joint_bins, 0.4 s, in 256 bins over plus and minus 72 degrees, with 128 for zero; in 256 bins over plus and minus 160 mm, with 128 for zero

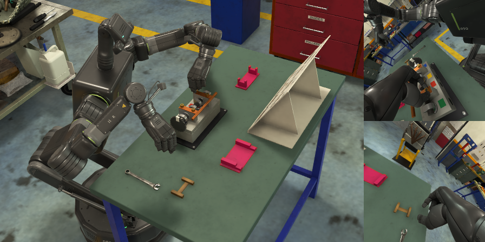R joints 156 72 -103 118 86 -105 68, 424 -368 1052, 0 0 -100, 87 -49 0, 10, tips 15 29 125, 15 65 126, 6 44 74, -10 40 66, -21 39 59. L joints 108 31 -66 95 122 -87 -38, 435 36 990, 0 0 -100, 34 94 0, 1, tips 15 -35 123, 16 -57 125, 6 -45 63, -10 -42 56, -22 -42 51. Torso joints 151. Camera 797 -1372 2119, -22 71 -67, 97 23 -7

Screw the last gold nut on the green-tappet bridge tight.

128 128 128 128 128 128 128 27 128 128 128 128 128 128 128 128 128 128 128 128 128 128 128 127 124 129 122 132 120 116 0 128 128 128 128 128 128 128 128 128 128 128 128 128 128 128 128
